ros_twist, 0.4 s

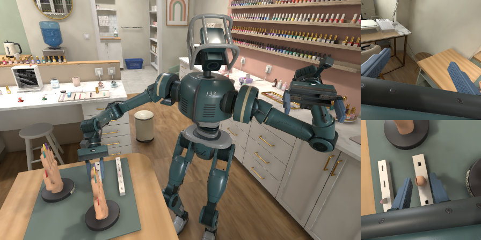R 556 -238 63, 39 44 -81, 74 -67 -1, 34. L 378 423 444, 97 11 -23, 10 -99 -2, 110. Base. Camera 957 333 652, -79 -40 -46, -47 88 3

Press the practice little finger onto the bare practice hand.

right_twist: {linear: {x: 0.000, y: 0.000, z: -0.001}, angular: {x: 0.00, y: 0.00, z: 0.00}}
right_gripper: {position: 0.002}
left_twist: {linear: {x: 0.000, y: 0.000, z: 0.000}, angular: {x: 0.00, y: 0.00, z: 0.00}}
left_gripper: {position: 0.110}
cmd_vel: {linear: {x: 0.000, y: 0.000}, angular: {z: 0.000}}
